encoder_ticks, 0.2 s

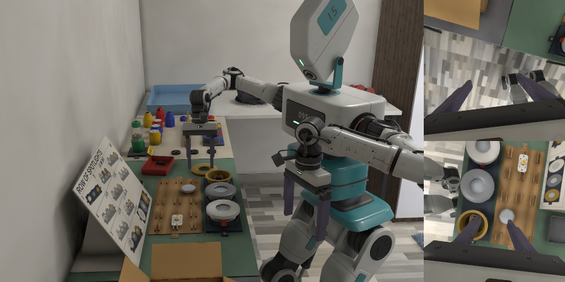R joints 119 79 -118 122 -79 75 -26, 385 -303 107, 9 21 -97, 92 -39 0, 74. L joints 103 70 -86 126 103 -100 57, 348 289 169, 0 0 -100, 0 -100 0, 128. Torso joints 295. Base. Camera 980 1077 778, -39 -85 -36, -90 43 -1
3407,2941,701,3432,1145,2906,1751,74,3221,2844,1066,3478,3222,907,2698,128,295,0,0,2048

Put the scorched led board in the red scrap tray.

3415,2925,707,3526,1105,2995,1867,34,3220,2844,1066,3477,3222,907,2698,128,295,0,0,2048
